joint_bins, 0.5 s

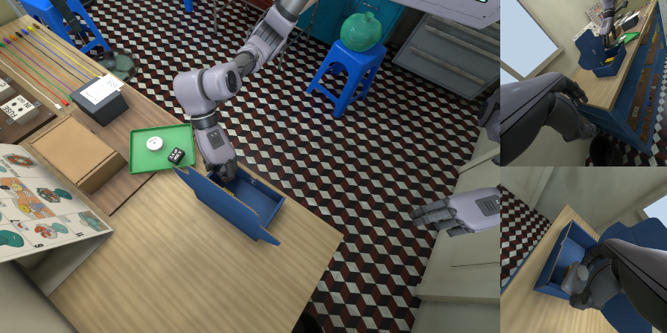R joints 11 22 102 51 -84 -63, 508 -306 906, 20 -8 -98, 38 92 0, 55, tips 14 10 125, 23 80 125, 5 81 125, -12 43 55, -28 40 51. L joints -6 19 131 50 -78 -30, 419 201 973, 16 -19 -97, -62 74 -25, 45, tips 15 -17 124, 23 -77 125, 5 -77 125, -11 -40 66, -27 -38 59. Torso joints 520. Base. Camera 750 -130 1506, -42 -15 -89, -45 89 6

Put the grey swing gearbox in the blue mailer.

137 99 98 116 115 73 107 128 128 128 128 128 128 128 128 128 128 128 128 128 128 128 128 128 128 128 128 128 120 128 128 128 128 128 128 128 128 128 128 128 128 128 128 128 128 128 128 128
